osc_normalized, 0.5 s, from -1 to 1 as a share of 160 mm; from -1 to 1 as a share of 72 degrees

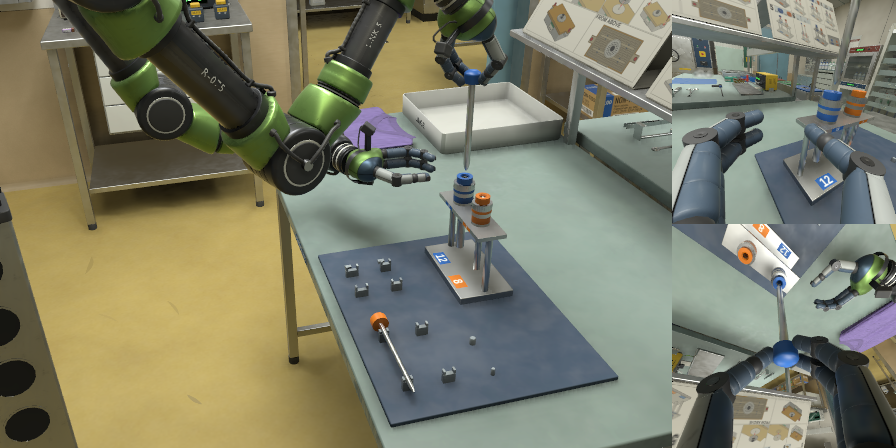R 664 -181 375, 38 22 -90, -46 89 3, 18, tips 0 -18 145, 12 17 146, -12 17 146. L 664 -63 157, 69 -72 0, -72 -69 0, 45, tips 0 31 145, 12 -30 146, -12 -30 146. Base. Camera -81 -1025 735, 43 75 -50, 86 -51 -2

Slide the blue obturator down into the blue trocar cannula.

[0.001, -0.005, -0.072, 0.000, 0.000, 0.000, 0.95, 0.000, 0.000, 0.000, 0.000, 0.000, 0.000, 0.000, 0.000, 0.000, 0.000, 0.000, 0.000, 0.000, 0.000, 0.000, 0.29, 0.000, 0.000, 0.000, 0.000, 0.000, 0.000, 0.000, 0.000, 0.000, 0.000, 0.000, 0.000]
